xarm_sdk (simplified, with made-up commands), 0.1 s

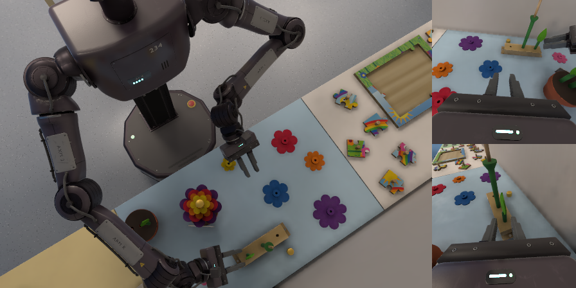R 697 -47 73, 27 81 -52, 95 -31 0, 30. L 489 130 121, 82 0 -57, 0 -100 0, 23. Base. Camera 594 -74 1127, -23 15 -96, 53 85 0
right.set_servo_cartesian([696.8, -46.8, 72.9, 179.7, -58.6, 72.1])
right.set_gripper_position(232)
left.set_servo_cartesian([489.0, 130.0, 120.8, 179.6, -55.0, 0.4])
left.set_gripper_position(182)
base.move(0.0, 0.0, 0.0)

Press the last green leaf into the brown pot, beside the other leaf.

right.set_servo_cartesian([697.6, -46.2, 70.9, 180.0, -58.6, 71.6])
left.set_servo_cartesian([488.5, 129.0, 121.0, 179.7, -55.0, 0.2])
base.move(-0.1, 0.1, 0.0)
